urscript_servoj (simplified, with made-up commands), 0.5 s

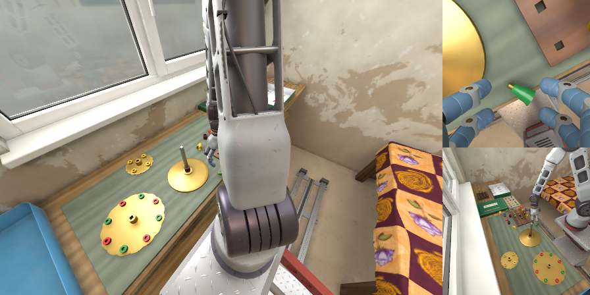R joints 42 25 138 0 23 79, 527 -224 97, -8 7 -99, -51 -86 -2, 52, tips 18 -34 146, 18 34 147, -18 34 146, -18 -34 146. Torso joints 430. Base. Head -53 45. Camera 252 125 623, 43 -56 -71, -80 -60 0
servoj([0.7252, 0.4447, 2.4027, 0.0028, 0.4026, 1.3815])
rq_move(151)
set_thumb([0.018, -0.034, 0.146])
set_index([0.018, 0.034, 0.147])
set_middle([-0.018, 0.034, 0.146])
set_ring([-0.018, -0.034, 0.146])
set_torso([0.430])
set_base([0.000, 0.000, 0.0000])
set_head([-0.9232, 0.7876])

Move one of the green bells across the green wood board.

servoj([0.8188, 0.5494, 2.3792, 0.1797, 0.5330, 1.6437])
rq_move(150)
set_thumb([0.018, -0.035, 0.146])
set_base([0.000, 0.000, -0.0001])
